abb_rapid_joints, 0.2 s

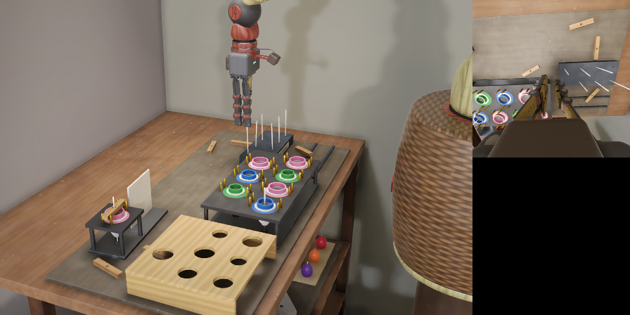R joints 14 28 37 80 1 36 -15, 616 -143 165, -1 1 -100, 0 -100 -1, 16. Torso joints 419. Base. Camera 89 1158 687, 36 -84 -41, -92 -39 0
MoveAbsJ [14.0,27.9,36.6,79.6,0.7,36.2,-14.6], vmax, fine, tool0;
g_MoveTo 16.0;
Set_torso [419.3];
Set_base [0.0,0.0,0.0];

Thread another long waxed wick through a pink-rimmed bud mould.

MoveAbsJ [16.4,31.6,35.0,75.5,0.1,37.9,-16.6], vmax, fine, tool0;
